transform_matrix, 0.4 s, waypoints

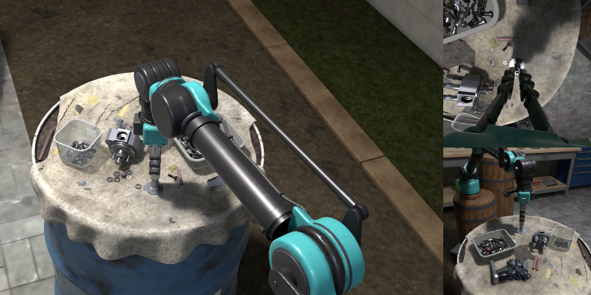R 717 634 72, 0 0 -100, -92 -39 0, 10. Camera -99 260 1009, 70 19 -69, 36 -93 11
matrix: 0.390 -0.921 0.005 0.717 -0.921 -0.390 0.000 0.634 0.002 -0.004 -1.000 0.072; gripper: 0.010

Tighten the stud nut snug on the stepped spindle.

matrix: -0.288 -0.958 0.004 0.717 -0.958 0.288 0.004 0.634 -0.005 -0.003 -1.000 0.071; gripper: 0.008
